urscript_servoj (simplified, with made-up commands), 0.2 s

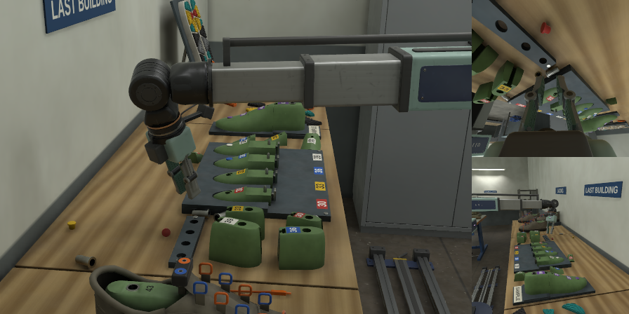R joints -6 88 136 136 -15 -102 -47, 730 11 82, -21 -28 -94, 78 -63 1, 21. Torso joints 682. Camera 547 1041 517, 8 -94 -34, -100 -9 2
servoj([-0.1027, 1.5330, 0.136, 0.136, -0.2666, -1.7767, -0.8126])
rq_move(199)
set_torso([0.682])

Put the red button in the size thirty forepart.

servoj([-0.2221, 1.4968, 0.133, 0.133, -0.5458, -1.6803, -1.2524])
